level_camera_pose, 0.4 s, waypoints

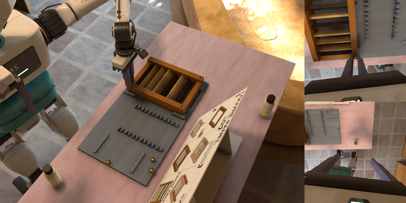R -406 691 462, 0 100 0, -64 0 -77, 128. L -123 947 832, 0 100 0, -44 0 -90, 15. Base. Camera 1023, -3 79 61, 100 3 0
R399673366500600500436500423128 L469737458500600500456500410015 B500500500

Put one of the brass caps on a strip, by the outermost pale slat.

R399672366 L469737458500600500455500411025
